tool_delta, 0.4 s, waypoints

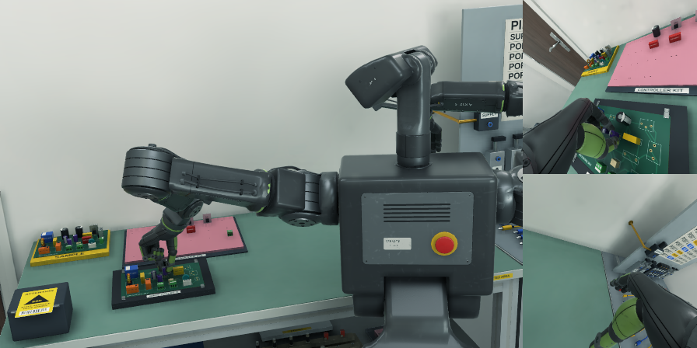R 374 506 1625, 0 100 0, 40 0 92, 96, tips 15 -12 123, 21 106 124, 4 106 125, -13 107 122, -28 104 102. L -291 696 1483, -1 100 -1, 84 1 -55, 1, tips 15 -34 124, 16 -58 126, 6 -44 69, -10 -41 61, -21 -40 55. Base. Camera 1559, -2 30 95, 100 7 0

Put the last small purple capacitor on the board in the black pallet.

R500500500501500499500 L501499502500500500499t501495499i500505499m500500500r500500501l500500500 B500500500
